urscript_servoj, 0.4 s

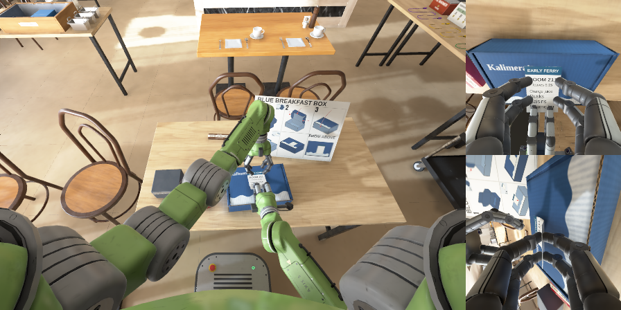R joints -33 -53 30 113 132 50 31, 399 -109 125, 82 7 -57, -57 -5 -82, 0, tips 19 -6 145, 18 5 145, -18 4 145, -18 -7 145. L joints -31 32 31 29 139 139 -104, 479 -103 138, -34 -4 -94, 9 -100 0, 35, tips 19 26 146, 18 -25 147, -18 -25 147, -18 25 147. Torso joints 775. Base. Head 0 57. Camera 102 -2 828, 54 0 -84, 0 -100 0
servoj([-0.5751, -0.9332, 0.5157, 1.9647, 2.3015, 0.8678, 0.5464]) # right
rq_move(255) # right
set_thumb([0.019, -0.006, 0.145]) # right
set_index([0.018, 0.005, 0.145]) # right
set_middle([-0.018, 0.004, 0.145]) # right
set_ring([-0.018, -0.007, 0.145]) # right
servoj([-0.5424, 0.5659, 0.5454, 0.5071, 2.4333, 2.4216, -1.8223]) # left
rq_move(184) # left
set_thumb([0.019, 0.026, 0.146]) # left
set_index([0.018, -0.025, 0.147]) # left
set_middle([-0.018, -0.025, 0.147]) # left
set_ring([-0.018, 0.025, 0.147]) # left
set_torso([0.775])
set_base([0.000, 0.000, 0.0000])
set_head([0.0007, 0.9937])

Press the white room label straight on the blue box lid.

servoj([-0.5706, -0.9329, 0.5164, 1.9634, 2.3063, 0.8658, 0.5417]) # right
set_thumb([0.019, 0.008, 0.138]) # right
set_index([0.018, -0.014, 0.135]) # right
set_middle([-0.018, -0.014, 0.135]) # right
set_ring([-0.018, 0.015, 0.133]) # right
servoj([-0.5425, 0.5622, 0.5496, 0.5077, 2.4310, 2.4258, -1.8240]) # left
set_base([0.000, 0.000, -0.0001])
set_head([-0.0008, 0.9921])
